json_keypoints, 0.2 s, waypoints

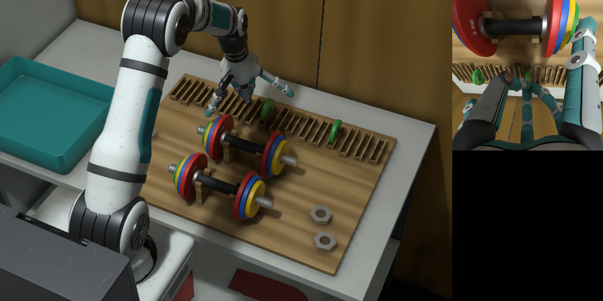R 686 34 175, 15 -10 -98, 82 57 6, 0, tips 0 -5 139, 105 -34 137, 7 7 141, -6 7 141, -107 -35 134. Base. Camera -482 -537 1354, 60 33 -73, 45 -89 -3
{"arm": {"points": [668.5, 45.8, 293.2, 677.6, 28.2, 174.4, 694.3, 39.7, 175.7], "thumb": [0.0, -5.4, 139.0], "index": [104.6, -33.8, 136.5], "middle": [6.5, 6.9, 140.9], "ring": [-6.4, 7.1, 140.9], "little": [-107.0, -34.6, 133.8]}, "base": [0.0, 0.0, 0.000]}

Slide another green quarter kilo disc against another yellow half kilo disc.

{"arm": {"points": [699.7, 37.3, 294.0, 706.4, 11.8, 174.9, 731.9, 46.5, 176.7], "thumb": [0.0, -19.7, 147.1], "index": [110.4, -36.1, 131.9], "middle": [11.1, 15.8, 147.0], "ring": [-11.8, 15.8, 147.0], "little": [-111.9, -36.6, 129.2]}, "base": [0.0, 0.1, 0.000]}
